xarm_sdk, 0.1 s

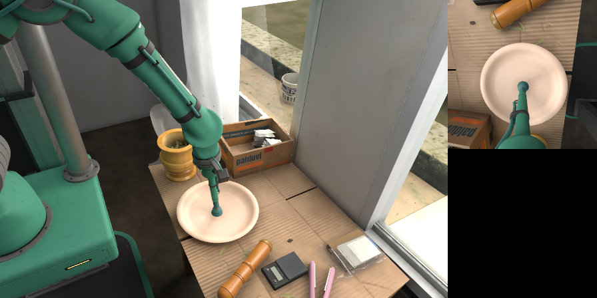R 108 472 3, 0 11 -99, 15 -98 -11, 0. Camera 647 217 704, -70 36 -62, 45 89 0
arm.set_servo_cartesian([108.1, 472.4, 3.2, -173.6, -1.2, 8.4])
arm.set_gripper_position(0)

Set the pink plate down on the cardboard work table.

arm.set_servo_cartesian([108.3, 471.6, 1.4, -173.5, -1.3, 8.4])
arm.set_gripper_position(850)
